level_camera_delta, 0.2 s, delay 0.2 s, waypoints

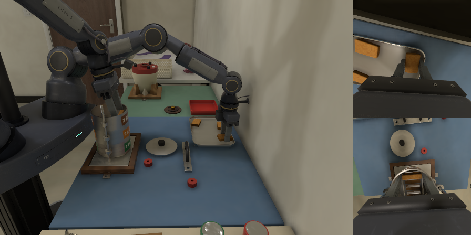R -198 323 689, 21 98 1, 2 0 -100, 60. L 200 470 771, 0 100 0, 15 0 -99, 36. Base. Camera 502, 1 45 89, 100 -1 0

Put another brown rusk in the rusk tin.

R510454498503482497500 L452439492480509501498 B500500500
